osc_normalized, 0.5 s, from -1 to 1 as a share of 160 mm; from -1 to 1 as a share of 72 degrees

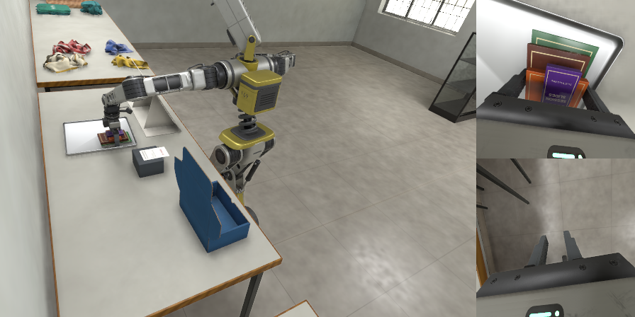R 415 -240 145, 37 -2 -93, -6 -100 0, 32. L 341 530 16, 0 0 -100, -98 19 0, 97. Base. Camera -946 963 892, 57 -58 -58, -64 -76 14

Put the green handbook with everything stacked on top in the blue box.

[0.000, 0.000, 0.000, 0.000, 0.000, 0.000, 0.42, 0.000, -0.001, 0.267, 0.000, 0.000, 0.000, -0.65, 0.000, 0.000, 0.000]
